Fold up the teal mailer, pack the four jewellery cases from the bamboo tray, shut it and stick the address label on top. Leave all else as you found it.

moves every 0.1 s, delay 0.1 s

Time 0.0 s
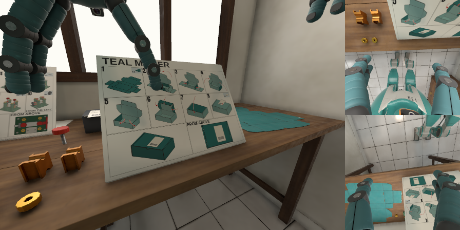C516 R569476308500600500405500467126t500425646i512574647m488574647e628445271 L474501293500600501595500532126t500575645i512426647m488426647e404459273 E482516

hold
B500499500
B500497501
B500494501
B500492502
B500489502
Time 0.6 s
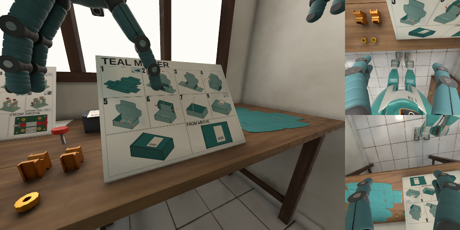C516 R569476308500600500405500467126t500425646i512574647m488574647e628445271 L474501293500600501595499532126t500575645i512426647m488426647e404459273 E482516

B500486503
B500483504
B500480504
B500478504
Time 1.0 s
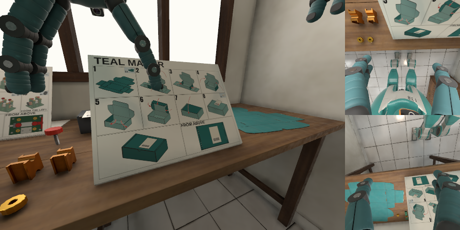C516 R569476308500600500405500467126t500425646i512574647m488574647e628445271 L474501293500600501595500532126t500575645i512426647m488426647e404459273 E482516

B500476505
B500474506
B500471506
B499469506
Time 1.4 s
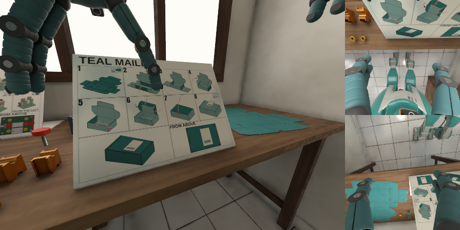C516 R568476308500600500405500467126t500425646i512574647m488574647e628445271 L474501293500600501595500532126t500575645i512426647m488426647e404459273 E482516

B499468507
B500467507
B500465508
B500464508
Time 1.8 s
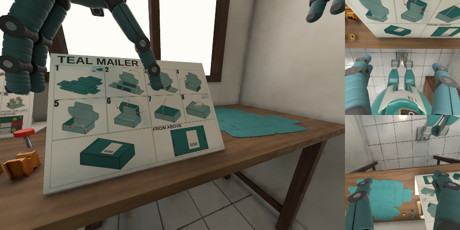C516 R569476308500600500405500467126t500425646i512574647m488574647e628445271 L474501293500600501595500532126t500575645i512426647m488426647e404459274 E482516

B500463508
B500461508
B500461508
B500461508
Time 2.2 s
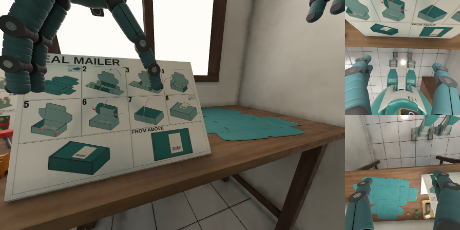C516 R568476308500600500405500467126t500425646i512574647m488574647e628445271 L474501293500600501595500532126t500575645i512426647m488426647e404459274 E482516

B500461508
B500460509
B500461509
B500461508
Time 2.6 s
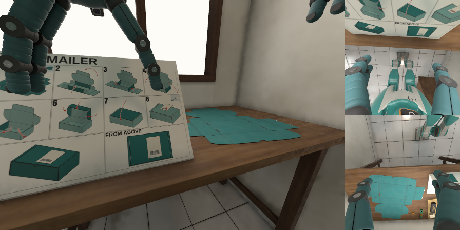C516 R569476308500600500405500467126t500425646i512574647m488574647e628445271 L474501293500600501595500532126t500575645i512426647m488426647e404459273 E482516

B500461508
B500462508
B500464508
B500465507
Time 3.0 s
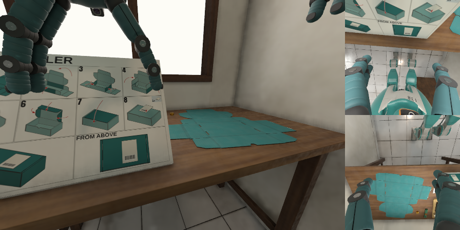C516 R569476308500600500405500467126t500425646i512574647m488574647e628445271 L474501293500600501595500532126t500575645i512426647m488426647e404459273 E482516

B500466507
B500468507
B500470507
B500471506
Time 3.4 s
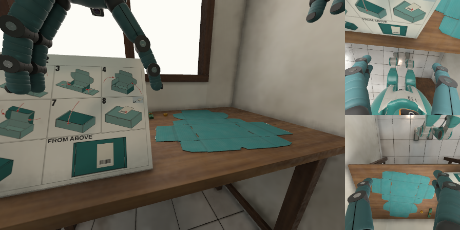C516 R569476308500600500405500467126t500425646i512574647m488574647e628445271 L474501293500600501595500532126t500575645i512426647m488426647e404459273 E482516

B499473505
B499475505
B500478505
B500480504
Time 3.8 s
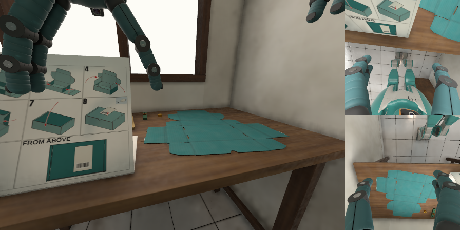C516 R569476308500600500405500467126t500425646i512574647m488574647e628445271 L474501293500600501595500532126t500575645i512426647m488426647e404459273 E482516

B500483504
B500486503
B500488502
B500491502
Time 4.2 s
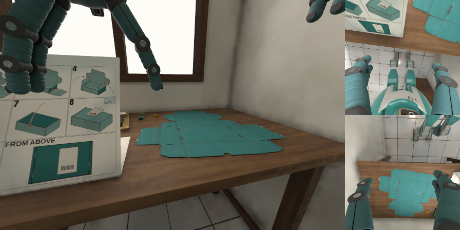C516 R569476308500600500405500467126t500425646i512574647m488574647e628445271 L474501293500600501595500532126t500575645i512426647m488426647e404459273 E482516

B500494502
B500497501
hold
hold
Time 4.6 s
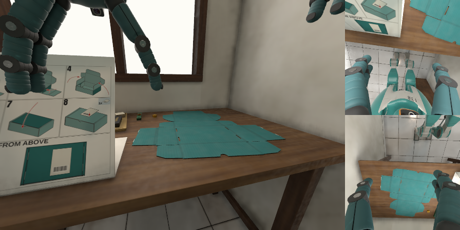C516 R569476308500600500405500467126t500425646i512574647m488574647e628445271 L474501293500600501595500532126t500575645i512426647m488426647e404459273 E482516

hold
hold
hold
R500506501499500500500e500507503 L500506500e500509503
R499515501e499519507 L500515500499500500500e500522507
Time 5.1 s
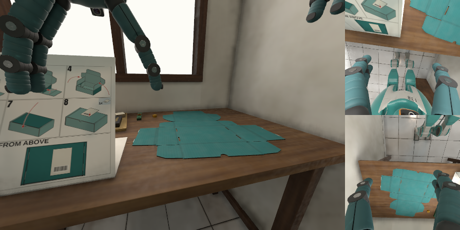C516 R569476308500600500405500467126t500425646i512574647m488574647e628445271 L474501293500600501595500532126t500575645i512426647m488426647e404459273 E482516

R499522502499500500500e499531511 L500523501e500534510
R500525501e500536511 L500525501e500535510
R500526500e501536509 L500526500500500500500e500534508
R500523499e500532508 L500522499e500530507
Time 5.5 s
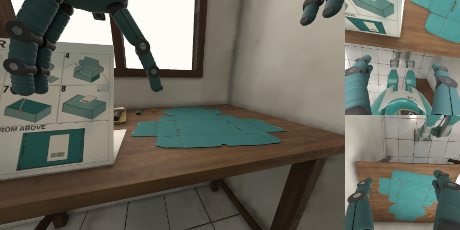C516 R568476310501600499405500468126t500425646i512574647m488574647e627448276 L474501295500600499595500532126t500575645i512426647m488426647e404463278 E482516

R500519499e499529507 L500518500e501526506
R500518499e500525505 L500517500e501524506
R500516499501500500500e500520502 L500516500501500500500e501523505
R500511499e499517501 L500511500e502519505
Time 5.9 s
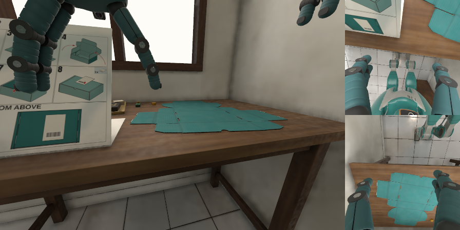C516 R568475311501600499405500468126t500425646i512574647m488574647e627451280 L473501296501600499595500532126t500575645i512426647m488426647e404465282 E482516

Re499510501 Le502511503
R500499500
hold
hold
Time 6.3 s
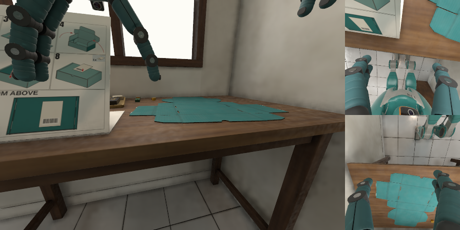C516 R567472311500600500405500468126t500425646i512574647m488574647e627450281 L473497296501600501595499532126t500575645i512426647m488426647e404465284 E482516

hold
hold
R500501500500499500500
R500501500500498500500
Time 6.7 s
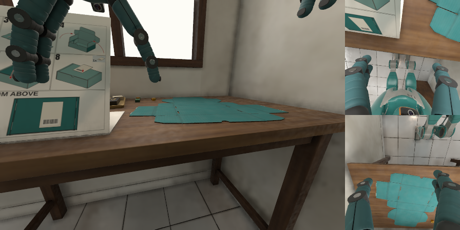C516 R567473311500600500405500467126t500425646i512574647m488574647e627450281 L473498296501600500595499532126t500575645i512426647m488426647e404465284 E482516

R499501501500497500500
R498502502500496500500
R498502502500494500500
R498502503500493501500
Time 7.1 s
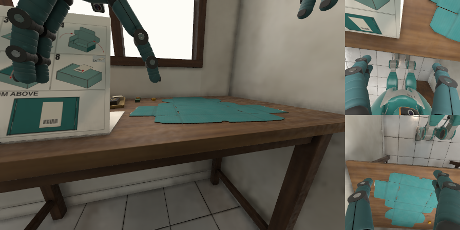C516 R567473312500600500407500462126t500425646i512574647m488574647e626450281 L473498296501600500595499532126t500575645i512426647m488426647e404465284 E482516

R497502503500492501500
R497503503499490500500e498502505
R497503504499488500500
R496503505500487500500 L500500500
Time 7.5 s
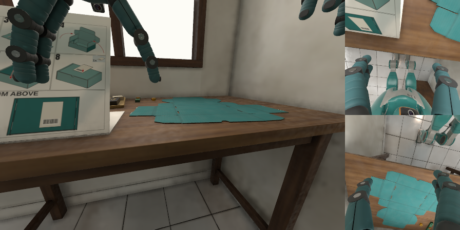C516 R566474313500600499413500450126t500425646i512574647m488574647e626450282 L473498296501600500595499532126t500575645i512426647m488426647e404465284 E482516

R496504505500486500500
R496504505500485500500e497501506
R496504506499484500500e497500506
R495503506499483500500e497498505
